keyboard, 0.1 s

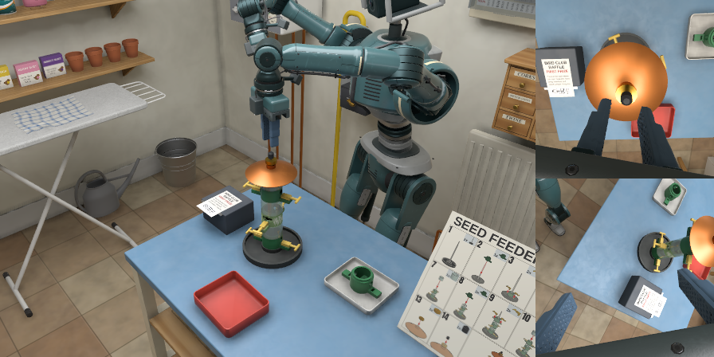R -5 505 1325, 24 86 -44, -8 -43 -90, 110. L -4 543 1020, 0 100 0, 46 0 -89, 30. Base. Camera 1788, -1 54 84, 100 2 0

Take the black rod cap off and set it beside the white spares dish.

R> a1 f17 s21 k3 e3 l4
